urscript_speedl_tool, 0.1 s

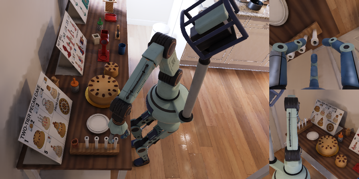R 44 1006 554, 0 100 1, 47 1 -88, 44, tips 0 -30 147, 26 15 147, -26 15 147. Base. Camera 1181, 10 75 65, 99 -14 0

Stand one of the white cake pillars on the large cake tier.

speedl(in_tool([0.008, 0.013, 0.065, 0.00, 0.00, 0.00]), a=5)
rq_move(195)
set_thumb([0.000, 0.013, 0.000])
set_index([-0.007, -0.013, 0.000])
set_middle([0.007, -0.013, 0.000])
set_base([0.000, 0.000, 0.00])
